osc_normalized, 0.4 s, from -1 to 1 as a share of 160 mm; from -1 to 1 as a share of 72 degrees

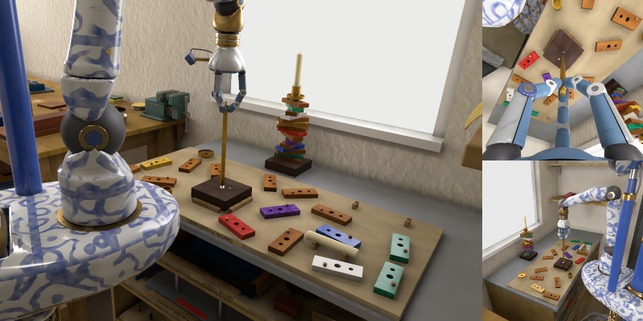R 400 129 279, 0 0 -100, 85 52 0, 6, tips 0 -10 146, 9 4 146, -10 7 147. Base. Camera -49 -721 499, 48 80 -36, 87 -49 5

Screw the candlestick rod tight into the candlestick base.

[-0.003, -0.001, -0.005, -0.001, 0.000, -0.618, 0.92, 0.000, 0.000, 0.000, -0.007, 0.007, 0.000, -0.002, -0.009, 0.000, 0.000, 0.000, 0.000]
